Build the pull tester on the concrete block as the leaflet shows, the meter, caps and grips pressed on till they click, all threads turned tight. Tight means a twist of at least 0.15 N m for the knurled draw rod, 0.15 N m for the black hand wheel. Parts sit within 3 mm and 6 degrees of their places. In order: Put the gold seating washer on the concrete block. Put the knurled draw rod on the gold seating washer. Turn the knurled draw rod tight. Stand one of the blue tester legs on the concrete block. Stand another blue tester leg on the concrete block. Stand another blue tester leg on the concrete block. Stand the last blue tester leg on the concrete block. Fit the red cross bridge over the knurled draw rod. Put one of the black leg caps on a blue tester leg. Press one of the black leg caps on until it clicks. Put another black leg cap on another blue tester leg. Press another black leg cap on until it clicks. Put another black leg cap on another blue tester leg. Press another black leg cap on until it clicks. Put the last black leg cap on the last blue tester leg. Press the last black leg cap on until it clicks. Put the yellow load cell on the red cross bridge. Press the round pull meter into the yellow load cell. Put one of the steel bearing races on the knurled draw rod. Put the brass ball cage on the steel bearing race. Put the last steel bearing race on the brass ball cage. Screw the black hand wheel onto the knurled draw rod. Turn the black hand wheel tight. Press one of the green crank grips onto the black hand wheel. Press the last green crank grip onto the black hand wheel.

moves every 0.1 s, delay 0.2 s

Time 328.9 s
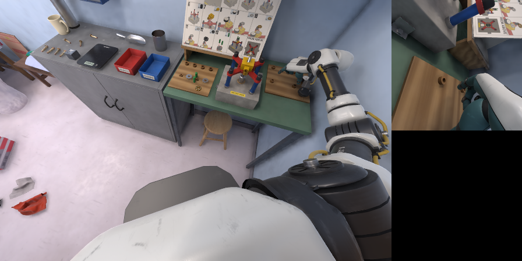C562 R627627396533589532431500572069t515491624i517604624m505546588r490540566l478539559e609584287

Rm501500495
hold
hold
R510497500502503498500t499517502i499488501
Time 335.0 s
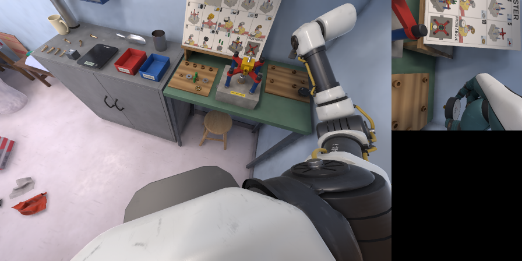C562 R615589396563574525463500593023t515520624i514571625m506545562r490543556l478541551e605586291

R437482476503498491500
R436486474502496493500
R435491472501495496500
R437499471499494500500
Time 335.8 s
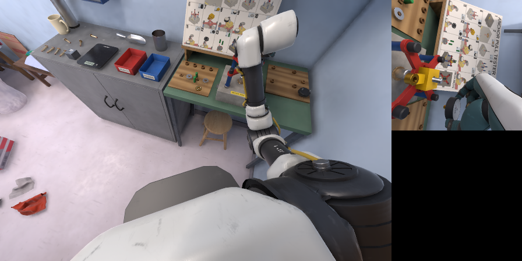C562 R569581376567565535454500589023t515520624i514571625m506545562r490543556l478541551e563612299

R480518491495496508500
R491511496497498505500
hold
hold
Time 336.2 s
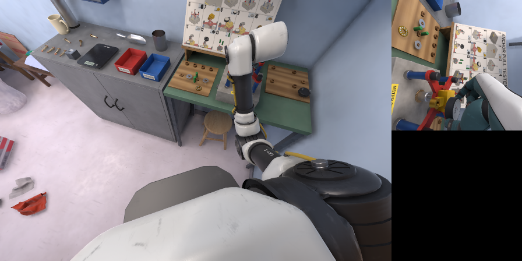C562 R557590371555576534448500585023t515520624i514571625m506545562r490543556l478541551e554617296

hold
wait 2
R499499500
R500499501
hold
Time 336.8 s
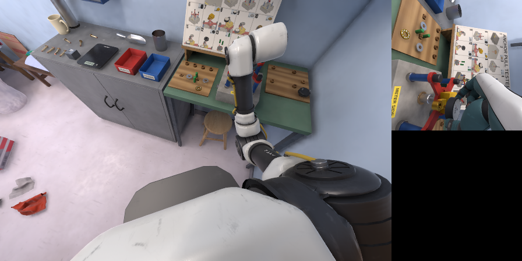C562 R556590371554577534447500585023t515520624i514571625m506545562r490543556l478541551e554617296

Rt502537487i507464485
hold
hold
R498501498500503500500
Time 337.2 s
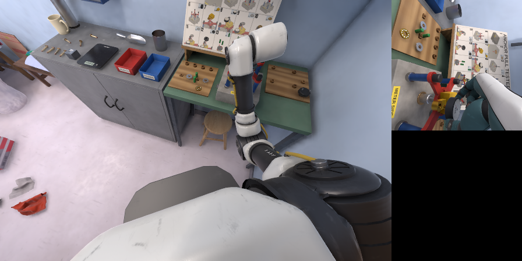C562 R557590372554577534447500585023t514520624i514571625m506545562r490543556l478541551e554617296

R497503498499505500500
R497503498
hold
hold
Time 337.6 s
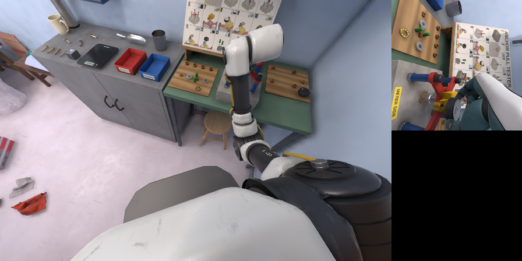C562 R556592371555577531451501587023t513520624i514571625m506545562r490543556l478541551e552617295

hold
hold
R499498498501500501500
R499498498501500502500
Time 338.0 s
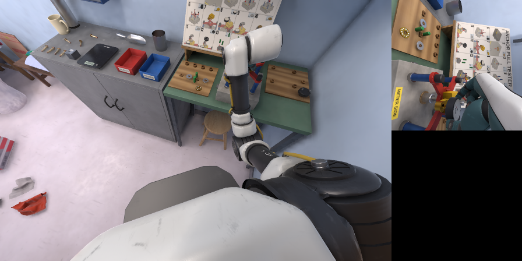C562 R556592371556577531451501587023t513520624i514571625m506545562r490543556l478541551e551617295

R500501498
R500504499
R499506499t505538487
R499505499
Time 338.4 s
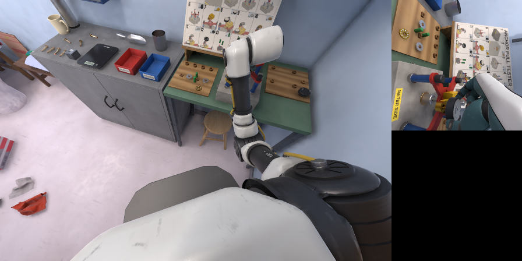C562 R556593371554578531451499587023t513520624i514571625m506545562r490543556l478541551e552618295

hold
hold
R499498498
hold
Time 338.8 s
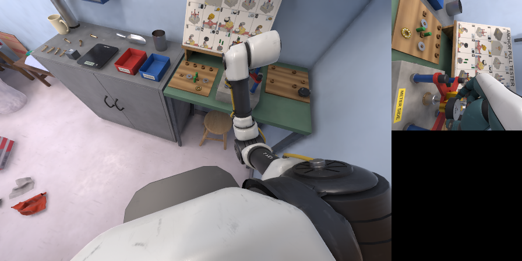C562 R556595371554578531451499587023t513521624i514571625m506545562r490543556l478541551e553619293

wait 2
R499502498
R499505498
R499509498
R500512500
R500515500
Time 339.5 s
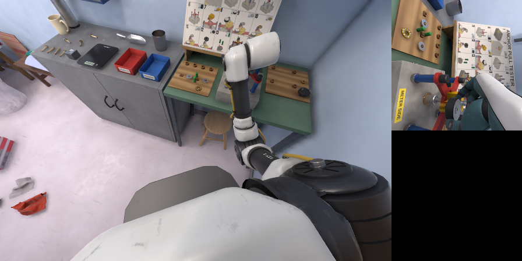C562 R556595371554578532451499587023t513520624i514571625m506545562r490543556l478541551e553619292

R500517500
hold
hold
R500508501
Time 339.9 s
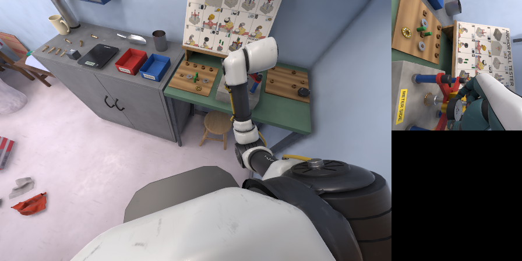C562 R557597372554577533451497587023t510520624i514571625m506545562r490543556l478541551e554621290

R500502501
R500498501
R500495500
R499496500
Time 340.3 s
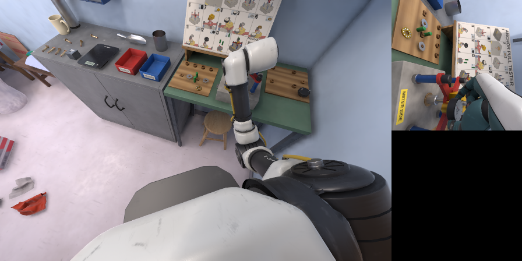C562 R557597372554577533451497587023t510521624i514571625m506545562r490543556l478541551e555621291

R499497499
hold
hold
Rt503520495i503481495
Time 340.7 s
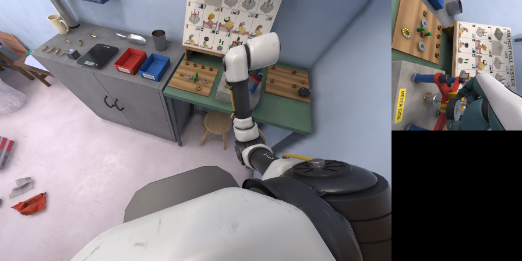C562 R556596371554578531451499587023t511520624i514571625m506545562r490543556l478541551e554619292

Rt499500500i500499500
Rt500498500i500502500
Rt500496500i500504500
Rt502490500i500509500m500499503r500499502l500499502
Rt503492500i501510500m500499506r500497503l500499504
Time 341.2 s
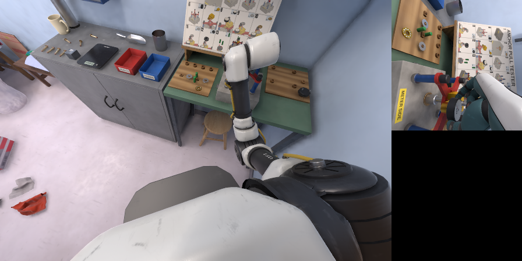C562 R556596371554578531451499587026t511518624i514574625m506545562r490543556l478541551e553619292

Rt503496500i501504500r500498506l500499503
Rt502501500m500500506r500499503l501499505
Rm500500506r500500502
Rt501501500m500499505r500500502l501499504
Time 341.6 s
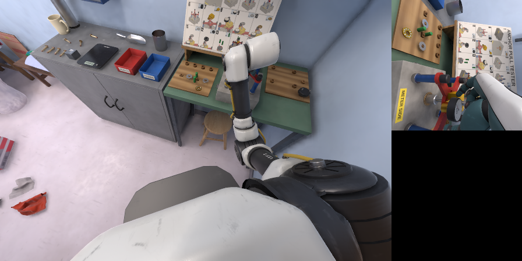C562 R556596371554578531451499587037t514511624i515582625m506544568r490540560l478540555e553619292

Rl500500502
Rr500500502
R499495499m500500501r500500502l500500501
R499490499r500500502
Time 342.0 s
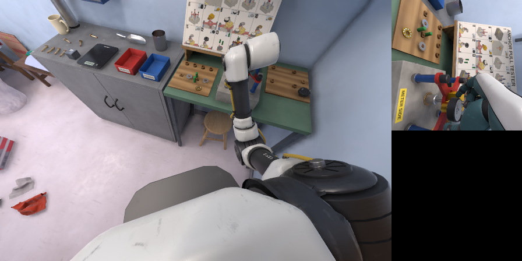C562 R556596371554578531451499587035t515512624i515581625m506543574r490540563l479539559e553619292

R494485501500500501500r500500502
R485483505498500504500
R473485513496501508500r500500501
R462490523493501513500
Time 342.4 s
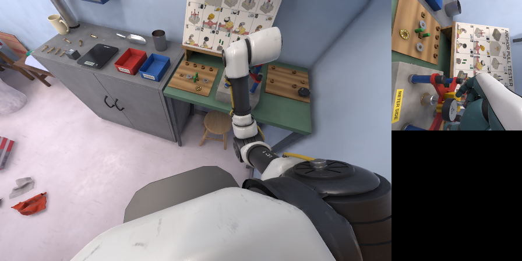C562 R555592372553579531451499587035t515512624i515581625m506543574r490540565l478539560e552618294

R458499530491501517500
R459507533489501519500
R464517533489502520500
R467525533490502520500
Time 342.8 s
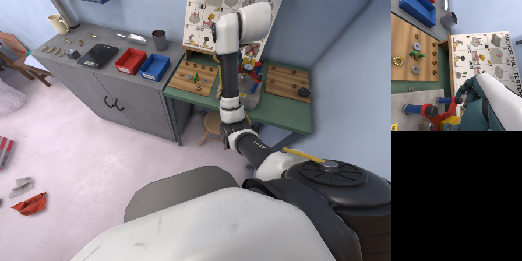C562 R541591381538590522452499588035t515512624i515581625m506543574r490540566l479539560e539610304

R470534531491501519500
R471542529492501518500
R475550523493501515500
R479557517495501511500
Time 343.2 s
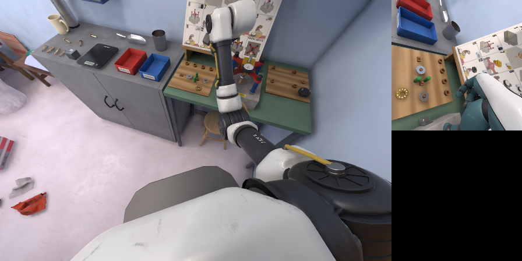C562 R527602393515599507454500589035t515512624i515581625m506543574r490540566l479539560e537604309

R485558510497500507500
R491551504499500504500
R497534500
R499516499
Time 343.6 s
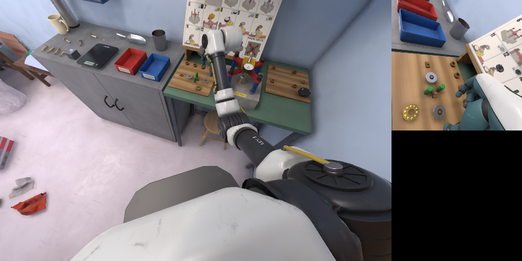C562 R519623399501600499455501589035t515512624i515581625m506543574r490540566l479539560e537606307

hold
hold
hold
R500506498t500504500i500496500
R500513498t501516498i501484498m500500498r500500498l500500498
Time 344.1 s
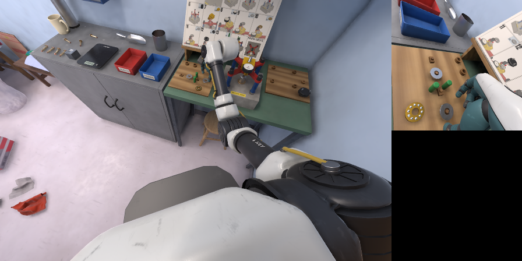C562 R519630400500600500455500589035t515512624i515581625m506543574r490540566l479539560e538609305

R500516498t500506500i500494500m500500499r499500500l501500500
R500512499t501519497i502482497m500500498r500500498l501500498
R500507499t500495501i500506501m500500501r500500501l500500501
hold
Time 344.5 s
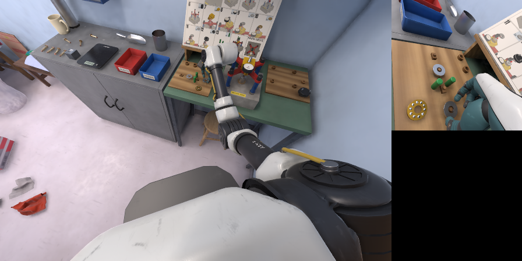C562 R519635399500600500455500589020t515522624i515571624m506543573r490540565l479539559e538610304

R499501498t500491501i499510501
Rt499496500i499504500r500500501
Rt500499500
R499497499t500507500i500495500
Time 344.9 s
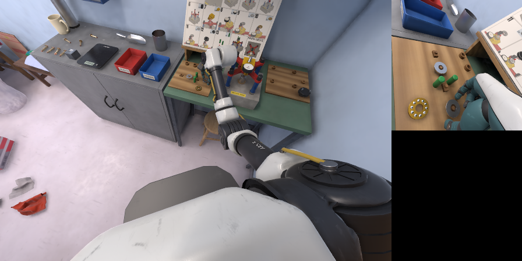C562 R519637399500600500455500589028t515517624i515577625m506543574r490540566l478539560e538611303

R498497499t500506500
R497498499
Rt500504500i500496500
Ri500496500
Rt500504500i500496500
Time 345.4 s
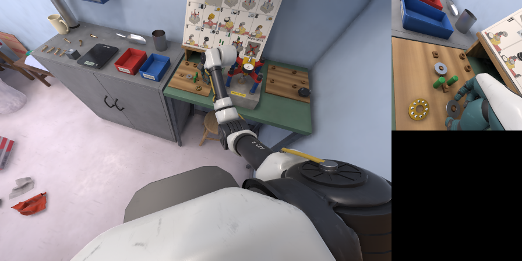C562 R518637399500600500455500589021t515522624i515573625m506543574r490540566l478539560e538611303

Rt500499500i500496500
Rt500502500i500498500
R500494499t500506499i500495499m500500498r500500498l501500498
R500488498m500500497r500500497
